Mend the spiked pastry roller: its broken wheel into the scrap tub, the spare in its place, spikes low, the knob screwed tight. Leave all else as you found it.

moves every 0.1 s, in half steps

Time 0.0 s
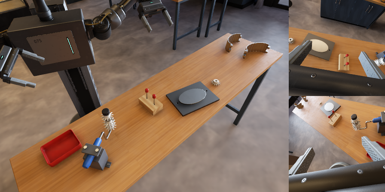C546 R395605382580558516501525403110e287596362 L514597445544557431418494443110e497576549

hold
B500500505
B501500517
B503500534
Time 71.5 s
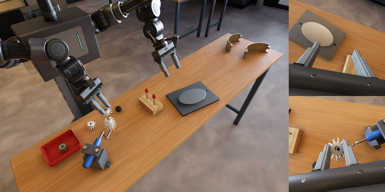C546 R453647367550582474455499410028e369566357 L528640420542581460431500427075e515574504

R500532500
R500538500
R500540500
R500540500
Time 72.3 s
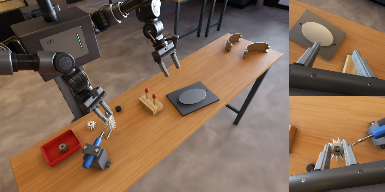C546 R453659367551582474455500410028e373573354 L528640419542581460431500427075e515574504

hold
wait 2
R499500498500500500519
hold
hold
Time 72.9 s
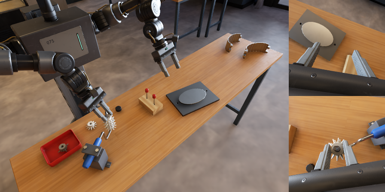C546 R453659367551582474455500410032e372573354 L528640420542581460431500427075e515574504

hold
hold
hold
R501488502
R500470500e492474510
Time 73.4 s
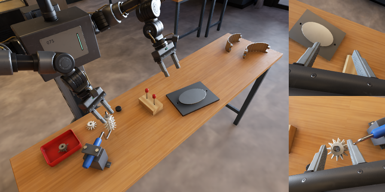C546 R453658367550582474455500410047e372573354 L528640419542581460431500427075e515574504

R500450500
R500438500
R489446505
R470470512501502502500
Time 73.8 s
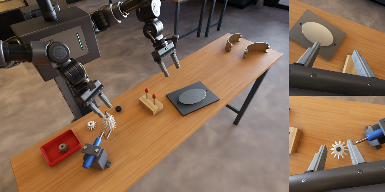C546 R453648367551582474455499411047e369566357 L528640420542581460431500427075e515574504

R449508521
R437542524500502500500
R429568527500502500500
R429576527e505528485
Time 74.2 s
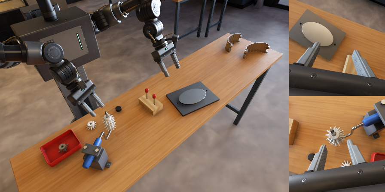C546 R441654371550582474454500411047e366567355 L528640420542581460431500427075e515574504

R429574527501502502500e511526491
R429574527e519530493
R434576526500502500500
R445580521
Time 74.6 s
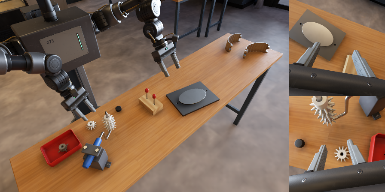C546 R427668376550583473453500412047e369573353 L528640420542581460431500427075e515574504

R462576515
R479562509501502502500
R493538504
R498518501
